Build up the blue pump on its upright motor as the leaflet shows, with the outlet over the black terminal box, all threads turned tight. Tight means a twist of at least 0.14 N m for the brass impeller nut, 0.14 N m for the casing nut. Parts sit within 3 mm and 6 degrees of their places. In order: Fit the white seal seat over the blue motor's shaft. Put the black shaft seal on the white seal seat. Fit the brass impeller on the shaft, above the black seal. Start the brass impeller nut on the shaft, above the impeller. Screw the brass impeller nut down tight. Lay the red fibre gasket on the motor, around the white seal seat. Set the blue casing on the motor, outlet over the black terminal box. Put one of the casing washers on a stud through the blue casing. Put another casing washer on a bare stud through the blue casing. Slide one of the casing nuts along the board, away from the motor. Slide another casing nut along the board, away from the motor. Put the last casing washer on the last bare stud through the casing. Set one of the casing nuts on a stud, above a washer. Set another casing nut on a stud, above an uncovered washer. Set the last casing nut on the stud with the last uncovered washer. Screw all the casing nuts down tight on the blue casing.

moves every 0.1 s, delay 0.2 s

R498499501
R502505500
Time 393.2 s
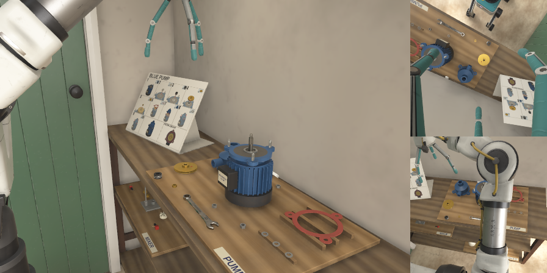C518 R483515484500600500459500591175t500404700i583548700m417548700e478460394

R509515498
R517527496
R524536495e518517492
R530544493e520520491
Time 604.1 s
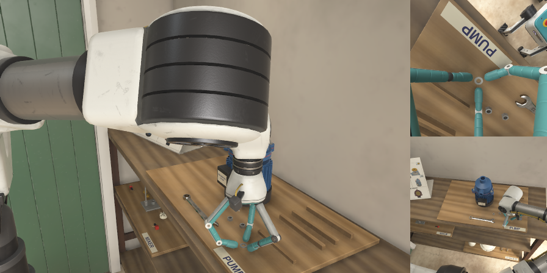C518 R521617398500600500438500579023t500482667i516509667m485509668e498509316

Rt500504500i496497500m504498500
Rt500504501i496498500m504498500
Rt500504501i499500500m501500500
Rt500504501
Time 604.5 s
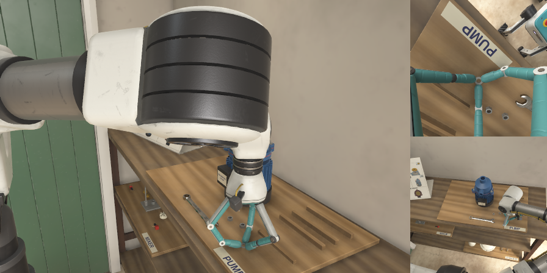C518 R521617398500600500438500579010t500488667i510505667m490506667e498509316

Rt500500499i497498498m502498498
Rt500501498i494496496m506496496
Rt500502498i493496496m507496496
hold
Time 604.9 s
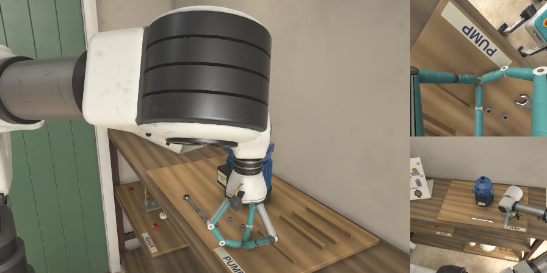C518 R521617398500600500438500579009t500491667i510506668m490506668e498508316

Ri494497497m506497497
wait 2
R498496500
R498492500
R499489500
R499488500
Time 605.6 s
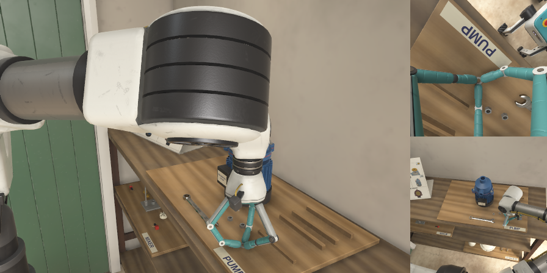C518 R521616398500600500438500579009t500490667i510505667m490505667e498509316

R499488501
R499488501
R499491501
Ri493498497m507498497
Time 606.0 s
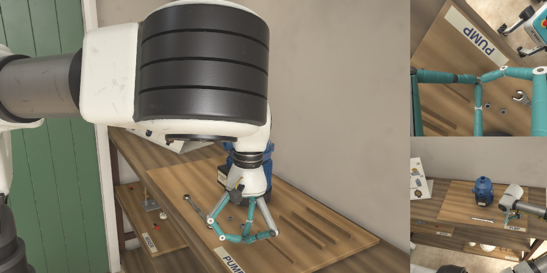C518 R521612398500600500438500579009t500490667i510505667m490505667e497507315

R498498500
hold
hold
R499490500500501500500
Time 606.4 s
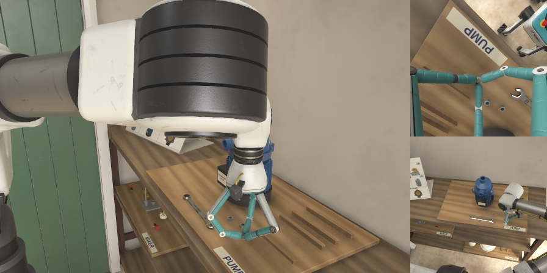C518 R521611398500600500438500579009t500490666i510505668m490506668e497506315

R499480501
R499468504499503500500
R498458508499505500500e498482504
R498448515498509500500e500475512
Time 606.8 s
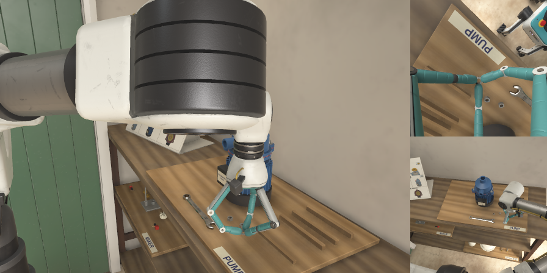C518 R521607398500600500439500579009t500490666i510505668m490506668e496506314

R497441523497511499500e501469518
R496438534496514499500e504465531
R496439543496515499500e506465542
R495443551496517498500e506465552
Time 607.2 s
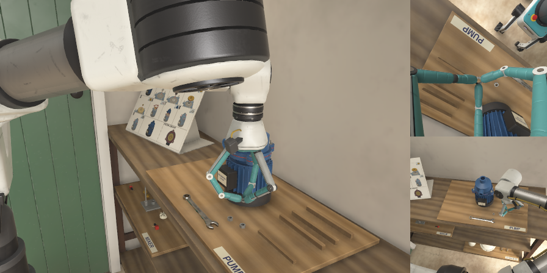C518 R521588404501600498448502586009t500490666i510505668m490506668e496497318

R495447556496518498500e504467558
R494452561496518498500e501468565
R494457564496518498500
R494463567497518497500
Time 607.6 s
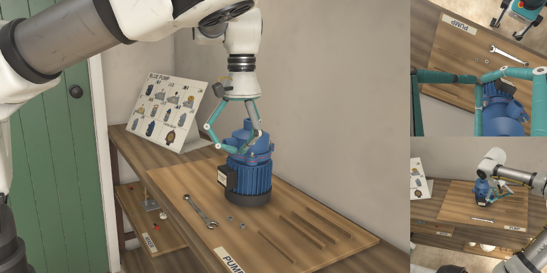C518 R520568422502600492468508594009t500490666i510505668m490506668e498483336

R493471569497517497500
R493489568497516497500e492495573
R494509563497514497500e492505569
R496527545498511497500e497514551
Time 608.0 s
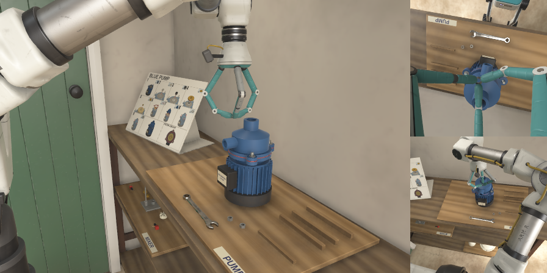C518 R518556446502599487490513599009t500490666i510505668m490506668e497475363

R497538527499508498500e501518531
R499537511500505498500
R499530503501503499500t500502499i493498497m507499497
R498517501
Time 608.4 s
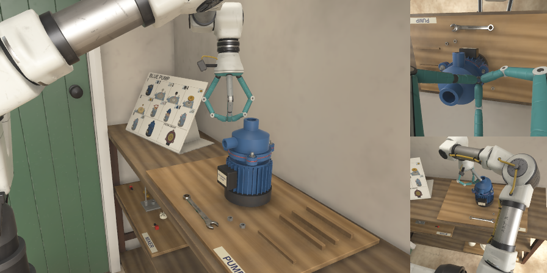C518 R517566461503599484504516599009t500490666i510505668m490506668e495478383

R498507500
hold
hold
R499503502499500499500m505496497
